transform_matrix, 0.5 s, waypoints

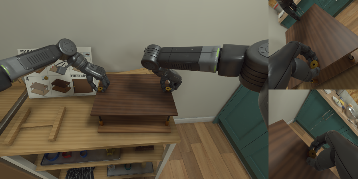R 537 -162 692, 0 0 -100, 26 -96 0, 18, tips 15 31 124, 23 64 126, 6 64 125, -10 43 56, -22 41 51. L 535 171 693, 0 -1 -100, 2 100 0, 17, tips 17 -31 124, 24 -63 124, 5 -63 125, -10 -43 56, -22 -42 51. Base. Head 0 44. Camera 77 1 1128, 72 0 -69, 0 -100 0
right matrix: 0.965 0.263 0.001 0.537 0.263 -0.965 -0.005 -0.162 0.000 0.005 -1.000 0.692; gripper: 0.018; thumb: 0.015 0.031 0.124; index: 0.023 0.064 0.126; middle: 0.006 0.064 0.125; ring: -0.010 0.043 0.056; little: -0.022 0.041 0.051
left matrix: -1.000 0.022 0.005 0.535 0.022 1.000 -0.005 0.171 -0.005 -0.005 -1.000 0.693; gripper: 0.017; thumb: 0.017 -0.031 0.124; index: 0.024 -0.063 0.124; middle: 0.005 -0.063 0.125; ring: -0.010 -0.043 0.056; little: -0.022 -0.042 0.051
base: 0.000 0.000 0.000
head: 0.002 0.761

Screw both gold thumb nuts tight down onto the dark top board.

right matrix: 0.700 0.714 0.001 0.538 0.714 -0.700 0.002 -0.162 0.003 -0.001 -1.000 0.692; gripper: 0.025; thumb: 0.015 0.028 0.125; index: 0.023 0.067 0.126; middle: 0.006 0.068 0.126; ring: -0.011 0.043 0.056; little: -0.021 0.041 0.052
left matrix: -0.933 -0.361 -0.002 0.535 -0.361 0.933 -0.001 0.170 0.002 0.000 -1.000 0.692; gripper: 0.024; thumb: 0.017 -0.027 0.124; index: 0.024 -0.067 0.125; middle: 0.005 -0.067 0.125; little: -0.021 -0.041 0.051
